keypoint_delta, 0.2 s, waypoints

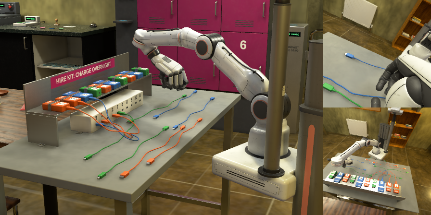R 60 519 2095, 9 98 16, 86 0 -50, 7, tips 24 46 155, 25 87 157, 9 62 105, -14 57 93, -30 56 84. Base. Camera 1401, 0 28 96, 100 0 0

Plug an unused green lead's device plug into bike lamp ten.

R500500500496500503504500498t500500500i500499500m500500500l500500500 B520455501
